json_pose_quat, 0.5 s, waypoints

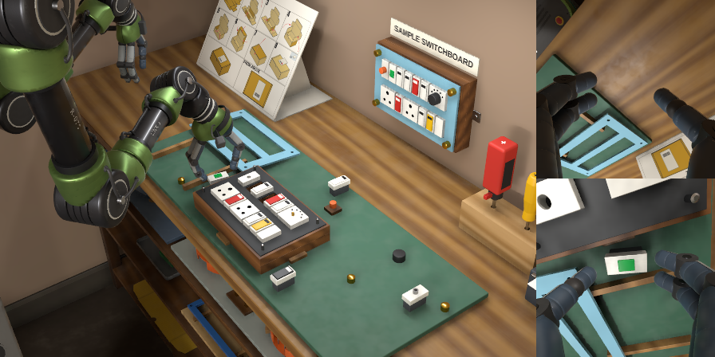R 469 16 67, 0 0 -100, -98 20 0, 57, tips 0 -38 146, 12 36 146, -12 36 146. L 461 386 166, 0 0 -100, 73 69 0, 56, tips 0 37 146, 12 -36 146, -12 -36 147. Base. Camera -131 -1194 1006, 42 69 -59, 83 -55 -6
{"right": {"position": [0.469, 0.016, 0.067], "rotation": [0.000, 0.634, -0.773, 0.001], "gripper": 0.057, "thumb": [0.000, -0.038, 0.146], "index": [0.012, 0.036, 0.146], "middle": [-0.012, 0.036, 0.146]}, "left": {"position": [0.461, 0.386, 0.166], "rotation": [0.001, -0.396, -0.918, 0.001], "gripper": 0.056, "thumb": [0.000, 0.037, 0.146], "index": [0.012, -0.036, 0.146], "middle": [-0.012, -0.036, 0.147]}, "base": [0.000, 0.000, 0.000]}

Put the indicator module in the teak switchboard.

{"right": {"position": [0.469, 0.016, 0.049], "rotation": [0.002, 0.637, -0.771, 0.001], "gripper": 0.046, "thumb": [0.000, -0.031, 0.145], "index": [0.012, 0.030, 0.146], "middle": [-0.012, 0.030, 0.146]}, "left": {"position": [0.461, 0.385, 0.166], "rotation": [0.001, -0.399, -0.917, 0.002], "thumb": [0.000, 0.037, 0.145]}}
